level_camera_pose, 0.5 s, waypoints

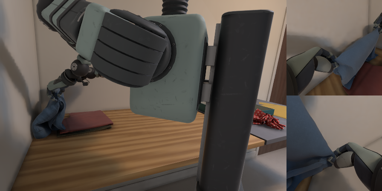R -477 192 937, -56 82 -7, -76 -55 -34, 0, tips 20 36 103, 18 49 107, 7 44 105, -10 39 103. L -383 188 738, -20 88 43, 96 9 26, 0, tips 11 -38 102, 19 -47 106, 2 -48 106, -10 -40 102. Base. Camera 1156, 1 22 98, 100 -5 0
R381548484444582493424445466000t500500500i500500500m500500500r500500500 L404547434480588543596509526000t500500500i500500500m500500500r500500500 B500500500

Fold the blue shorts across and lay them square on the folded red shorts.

R381548485444582493424445466000t498531481i497474487m498490494r500501500 L405547435480588543596510526000t507470481i497523489m501513493 B442434513
